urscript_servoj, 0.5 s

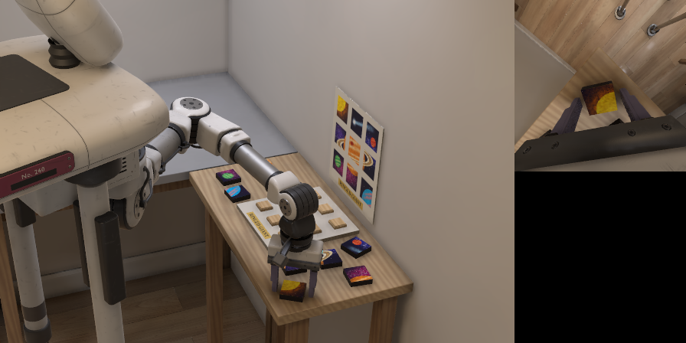R joints -33 90 98 129 95 84 49, 556 -187 16, 0 1 -100, -57 82 1, 69. Torso joints 607. Camera -448 -1127 1126, 59 62 -51, 73 -68 2
servoj([-0.5846, 1.5734, 1.7170, 2.2596, 1.6615, 1.4654, 0.8490])
rq_move(95)
set_torso([0.607])

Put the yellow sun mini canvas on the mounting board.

rq_move(150)
